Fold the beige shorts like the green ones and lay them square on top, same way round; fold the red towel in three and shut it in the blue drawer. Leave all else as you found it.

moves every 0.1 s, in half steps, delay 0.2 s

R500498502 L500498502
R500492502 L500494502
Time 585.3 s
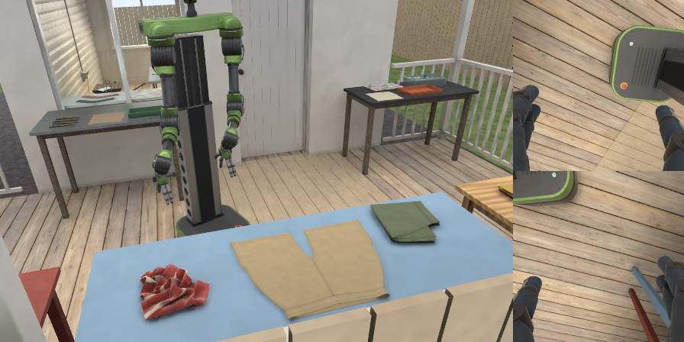C527 R365753687500600500556500417126t500425646i512574647m488574647e371673756 L447748749500600500444500583126t500575645i512426647m488426647e461673819

R500478502e500482500 L500480502e500482500
R500460502e500464500 L500462502e500464500
R502446502e500448500 L501446504e500448500
R501444504e500442498 L501444504e500442498
R501454504e500450498 L501454504e500450498
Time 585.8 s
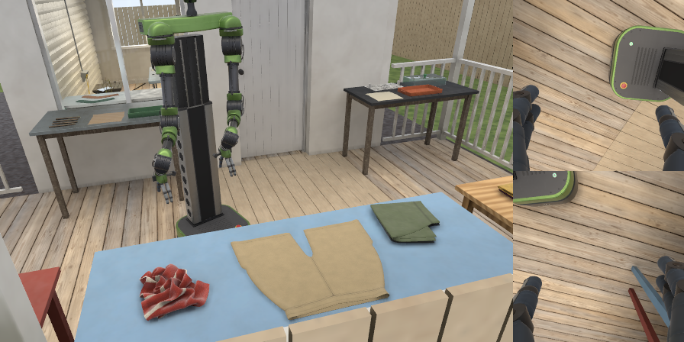C527 R365750687500600500556500417126t500425646i512574647m488574647e371671756 L447746749500600500443500583126t500575645i512426647m488426647e461672819

hold
L500488502
hold
hold
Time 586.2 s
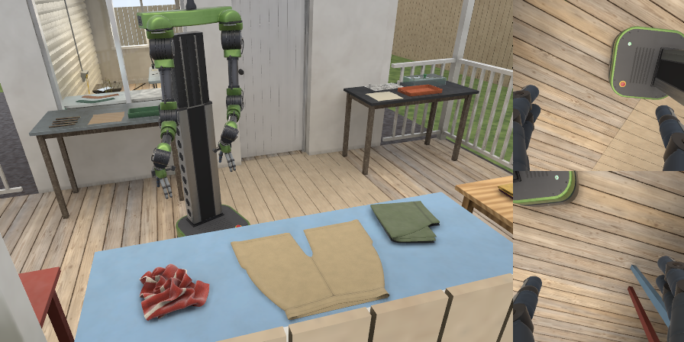C527 R365744688500600500556500417126t500425646i512574647m488574647e371664756 L447739749500600500444500583126t500575645i512426647m488426647e461664819

hold
hold
R507496505498502498500 L509498505498496500500
R517494507494506497500t500502500i500498500m500498500 L521496509496490499500t500497500i500503500m500503500
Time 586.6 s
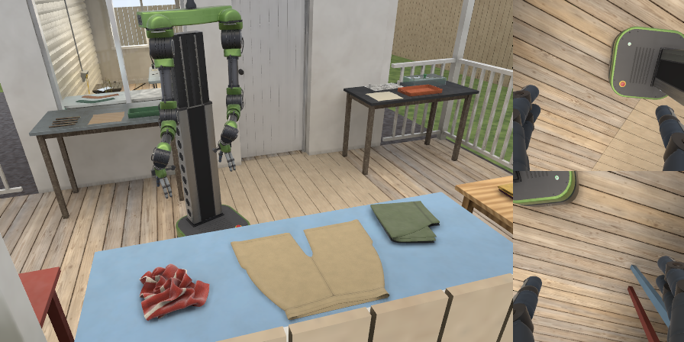C527 R365743687500600500556500417126t500425646i512574647m488574647e371663756 L447738749500600500444500583126t500575645i512426647m488426647e461663819

R531492511491510495500t500504502i500497501m500497501 L538494514494482499500t500495502i500504502m500504502
R542492516489514492500t500503500i500497500m500497500 L552494520494476499500t500497500i500503500m500503500
R553490522485516490500t500504501i500497501m500497501 L567492524492470499500t500496501i500503501m500503501
R563488525484520488500t500512503i500491503m500491503 L579490530490464499500t500489503i500509502m500509502
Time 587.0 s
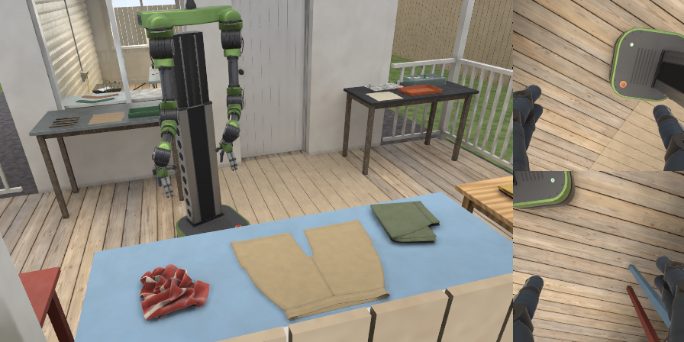C527 R367742688501600498554498416126t500427646i512572647m488572647e372663758 L449738750500600499440501580126t500573646i512428647m488428647e462664821

R569486526480522485500t500503499i500497499m500497499 L585488530488460496500t500497499i500503499m500503499
R571486528480524485500 L586488533488458496500
R570486530480524483500t500498498i500501498m500501498 L586488533488456496500t500502497i500500498m500500498
R568486530480524483500t500502499i500498499m500498499 L584488532488456496500t500498499i500503499m500503499
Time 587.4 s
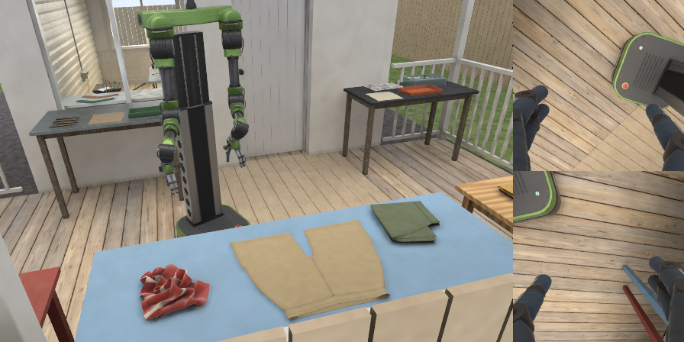C527 R377741691507599488544486411113t500435647i512565648m488565648e372665765 L462736754502600493426506567113t500565647i512435648m488435648e463665829

R566486530480522483500t500504500i500496500m500496500 L582488532488456496500t500496500i500504500m500504500
R566486530480522483500i500496500m500496500 L580488534488456496500t500495501i500503501m500503501
R566486530478522483500t500504500i500496500m500496500 L578488533488456496500t500486502i500510502m500510502
R564486531480524485500i500496500m500496500 L576488533488456496500t500496500i500504500m500504500
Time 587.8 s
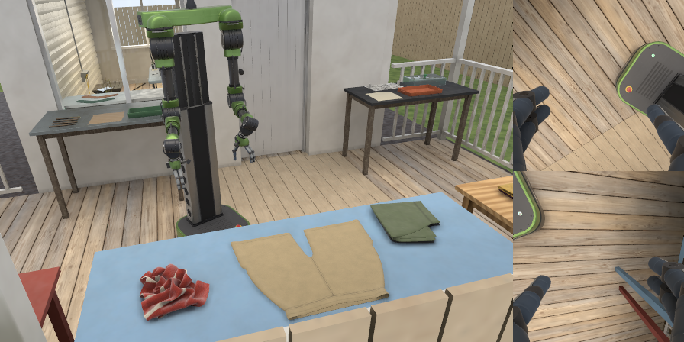C527 R388739695513596476531474409109t500436646i512563647m488563647e371665775 L475735758505599488412510547109t500564646i512438647m488438647e462665837

R564484533482524485500t500504500i500496500m500496500 L574488535488458496500t500498499i500502499m500502499
R562484533486524486500t500503500i500495500m500495500 L574488535490458499500t500499499i500501499m500501499
R560484531494524487500t500503500i500495500m500495500 L572488535496456501500i500503499m500503499
R560484531502522488500t500504500i500495500m500495500 L572486533499456504500t500496500i500504500m500504500
